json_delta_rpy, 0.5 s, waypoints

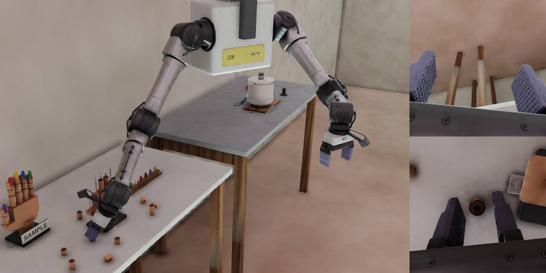R 273 -737 817, -34 -40 -85, -75 66 0, 36. L 576 53 1013, 0 0 -100, 0 -100 0, 94. Camera 1620 -1139 1719, -79 49 -38, 53 85 0

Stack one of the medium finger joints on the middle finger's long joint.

{"right": {"position": {"x": 0.0, "y": 0.3, "z": -7.3}, "rotation": {"roll": 0.0, "pitch": 0.0, "yaw": 0.1}, "grip": 0.00}, "left": {"position": {"x": 0.1, "y": 0.0, "z": 0.0}, "rotation": {"roll": 0.0, "pitch": 0.0, "yaw": 0.1}}}
